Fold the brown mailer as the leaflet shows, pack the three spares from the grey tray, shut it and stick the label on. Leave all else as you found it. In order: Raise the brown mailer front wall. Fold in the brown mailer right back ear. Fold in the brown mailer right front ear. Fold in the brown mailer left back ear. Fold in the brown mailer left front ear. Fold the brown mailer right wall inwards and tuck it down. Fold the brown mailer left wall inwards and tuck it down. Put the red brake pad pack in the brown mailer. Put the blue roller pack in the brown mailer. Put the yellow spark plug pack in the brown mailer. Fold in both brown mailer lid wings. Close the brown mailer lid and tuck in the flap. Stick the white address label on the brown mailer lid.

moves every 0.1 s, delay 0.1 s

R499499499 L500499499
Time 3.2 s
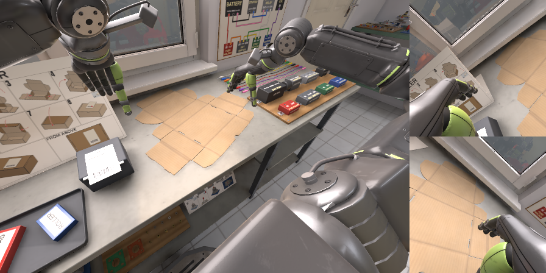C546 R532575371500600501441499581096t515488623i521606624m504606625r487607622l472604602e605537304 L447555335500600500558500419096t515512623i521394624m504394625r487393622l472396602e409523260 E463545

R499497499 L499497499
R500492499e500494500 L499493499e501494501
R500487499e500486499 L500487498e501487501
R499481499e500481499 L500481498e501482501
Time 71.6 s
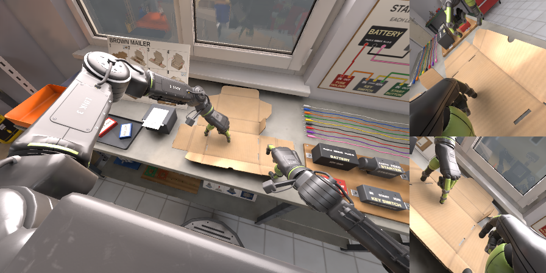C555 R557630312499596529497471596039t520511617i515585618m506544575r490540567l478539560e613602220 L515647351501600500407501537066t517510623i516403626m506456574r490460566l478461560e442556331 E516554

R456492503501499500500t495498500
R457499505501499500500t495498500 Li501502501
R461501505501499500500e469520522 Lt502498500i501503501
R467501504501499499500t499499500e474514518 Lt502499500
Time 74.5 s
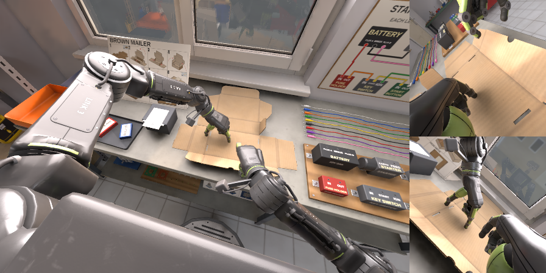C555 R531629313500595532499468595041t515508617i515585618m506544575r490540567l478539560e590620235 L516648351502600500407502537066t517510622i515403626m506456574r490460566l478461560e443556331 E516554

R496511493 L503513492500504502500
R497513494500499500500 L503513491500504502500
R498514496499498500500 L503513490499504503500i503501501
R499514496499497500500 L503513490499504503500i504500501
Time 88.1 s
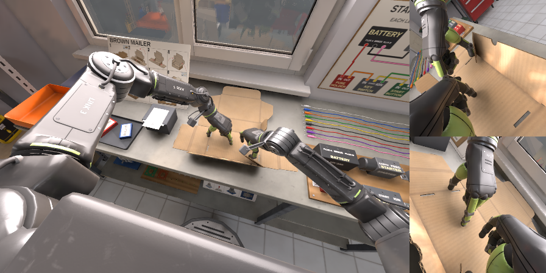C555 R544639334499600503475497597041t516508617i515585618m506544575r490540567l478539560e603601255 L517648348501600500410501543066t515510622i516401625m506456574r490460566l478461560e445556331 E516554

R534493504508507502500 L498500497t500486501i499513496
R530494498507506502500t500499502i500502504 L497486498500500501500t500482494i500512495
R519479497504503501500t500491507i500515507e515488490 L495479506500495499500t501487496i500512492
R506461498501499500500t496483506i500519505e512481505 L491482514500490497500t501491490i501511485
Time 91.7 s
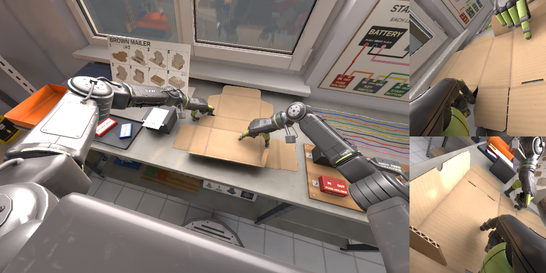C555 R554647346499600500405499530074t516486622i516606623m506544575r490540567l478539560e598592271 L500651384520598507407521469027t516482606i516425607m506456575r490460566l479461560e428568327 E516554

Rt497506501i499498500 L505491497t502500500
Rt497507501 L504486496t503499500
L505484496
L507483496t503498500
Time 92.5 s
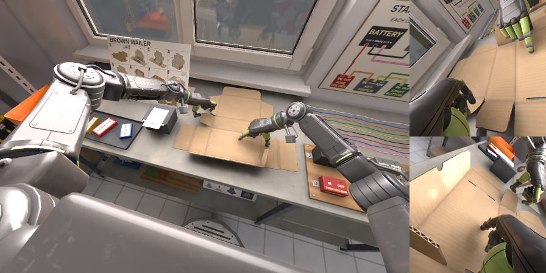C555 R555647346499600500405499530074t516486622i516607622m506544575r490540567l478539560e598591271 L503641382520598507407521469027t516483607i516425608m506456575r490460566l479461560e426559328 E516554

Ri499488503 L513489495
Rt495507501i499486504 L502493499499500502500t503498500
Ri499485504 L488500504498500503500
L481508506499500502500
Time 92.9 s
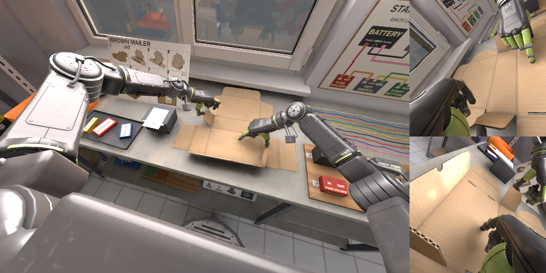C555 R554647346499600500405499530074t516486622i515606623m506544575r490540567l478539560e598591271 L505637380519598506407520470026t517481607i516425608m506456575r490460566l479461560e428554328 E516554

L480517504t500499499
L487514502t498501500
hold
hold
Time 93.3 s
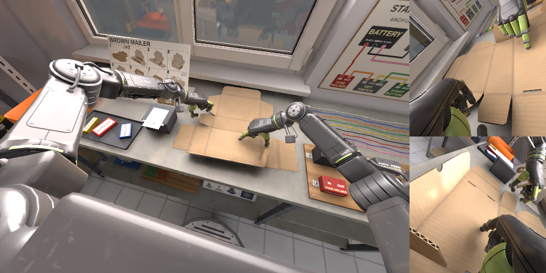C555 R554646346499600500405499530073t515486622i515605624m506544575r490540567l478539560e598591271 L498642382517598505406518469025t518480606i516425608m506456575r490460566l479461560e425558327 E516554

Ri500487503 Lt499501500
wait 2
L500500501
L501500501
hold
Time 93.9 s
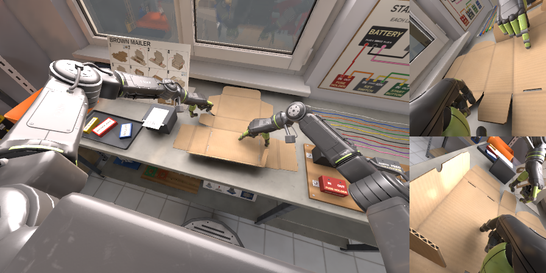C555 R554646346499600500405499530073t515486622i515604624m506544575r490540567l478539560e598592271 L498642382517598505406518469026t516482606i516425608m506456575r490460566l479461560e425558327 E516554

L501500500
hold
hold
hold
hold
hold
Ri500487503
hold
hold
hold
hold
hold
hold
hold
hold
hold
hold
hold
hold
hold
hold
hold
hold
Rt497506501
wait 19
L503509499
L507517498
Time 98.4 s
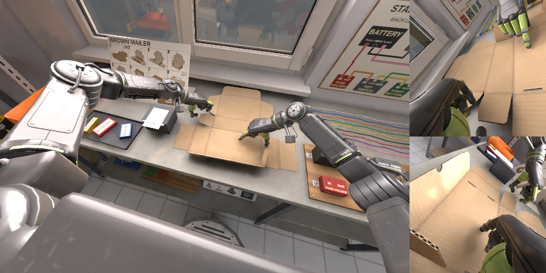C555 R554646346499600500405499530073t515486622i515604624m506544575r490540567l478539560e598592271 L498642382517598505406518469026t516482606i516425608m506456575r490460566l479461560e425559327 E516554

L514513497
L519503495
Ri500487503 L517491494501500498500
L512482495502500495500
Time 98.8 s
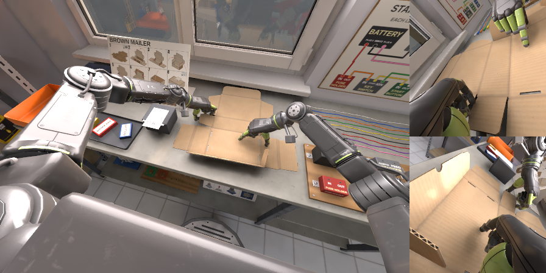C555 R554646346498600500405498530073t515486622i515604624m506544575r490540567l478539560e598592271 L503647381517598505406518469026t516482606i516425608m506456575r490460566l479461560e430562328 E516554

L513479495503500494500
L516481494502500494500
L520485494501500498500
L523490494499500501500t500499500
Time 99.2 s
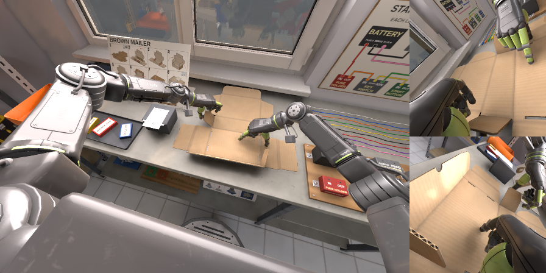C555 R554646346498600500405498530073t515486622i515604624m506544575r490540567l478539560e598592271 L510640378525596508408526470026t516482607i516425608m506456575r490460566l479461560e427560328 E516554

Rt496506501 L526494493499500502500
L526500494499500503500
L525505495499500503500
L523509496499500503500
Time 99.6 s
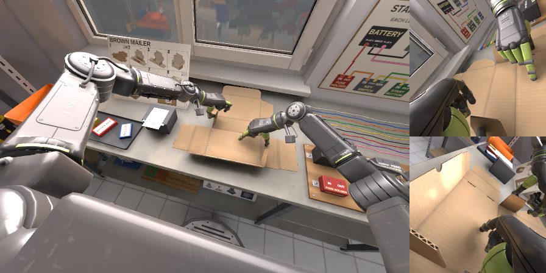C555 R554646346498600500405498530073t515486622i515604624m506544575r490540567l478539560e598592271 L520637375523597507408524470026t516482607i516425608m506456575r490460566l479461560e436555330 E516554

L520513497499500503500
L516516498499500503500
L512516499t501500499
L508515500500500501500
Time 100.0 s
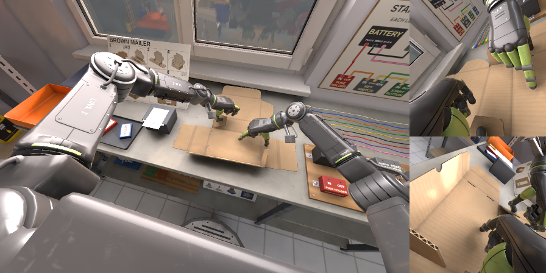C555 R554646346499600500405499530073t515486622i515604624m506544575r490540567l478539560e598592271 L528643374518598505407519470026t516481607i516425608m506456575r490460566l479461560e446557331 E516554

L504510500500500501500
hold
Rt497506501 L496492500500500499500
L489481500501500498500
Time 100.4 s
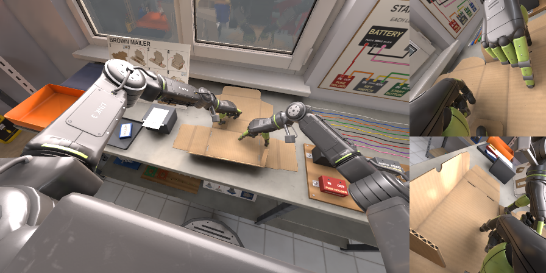C555 R554646346498600500405498530072t515486622i515604624m506544575r490540567l478539560e598592271 L531647374517598505406518470026t517481606i516425608m506456575r490460566l479461560e450560330 E516554

L479476502502499497500
L473476503501500496500t499506504i499494504
L472468502501499497500t498511512i499492510
L475462497500497498500t498510511
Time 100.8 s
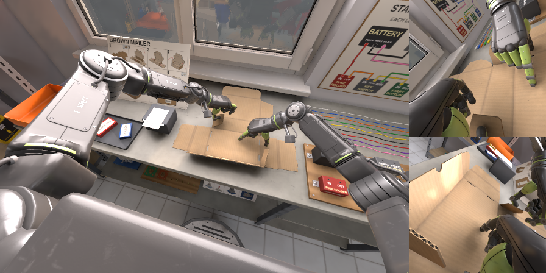C555 R554646346499600500405499530072t515487622i515604624m506544575r490540567l478539560e598591271 L523638375521597507407522470027t517482607i516424609m506456575r490460566l479461560e439554330 E516554

L477470483499492501500i500495506
L478484470498487503500t499501502
L481493469497486503500
Rt498506501 L486496475498488503500t501500500
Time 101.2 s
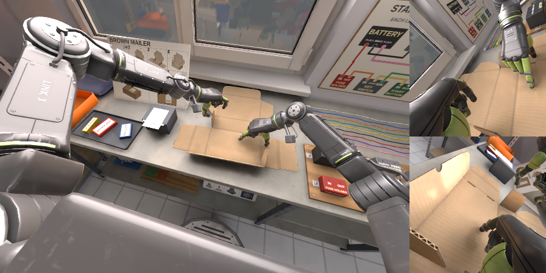C555 R554646346499600500405499530072t515487622i515604624m506544575r490540567l478539560e598592271 L512626368520598509412522459042t515492618i515415618m506456575r490460566l479461560e428537327 E516554

L488497479498490503500e495483494
L486498475498489503500e486490493
L481500465498486503500e479497492
L478502458498484503500e471509492
